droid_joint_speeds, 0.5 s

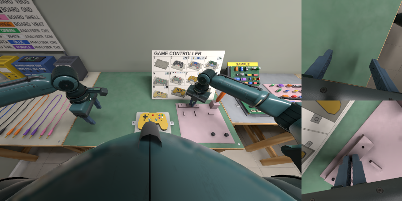R joints 57 47 -70 92 68 -85 80, 477 -260 29, 0 0 -100, -62 -78 0, 6. L joints 74 67 -84 128 80 -87 -30, 349 256 128, 0 0 -100, -100 2 0, 74. Torso joints 418. Base. Head 0 52. Camera 105 0 535, 62 0 -78, -1 -100 0

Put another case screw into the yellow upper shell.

[0.16, -0.11, -0.02, 0.24, 0.08, -0.23, 0.12, 0.94, 0.00, 0.00, 0.00, 0.00, 0.00, 0.00, 0.00, 0.32, -0.001, 0.000, 0.000, 0.000, 0.00, 0.00]
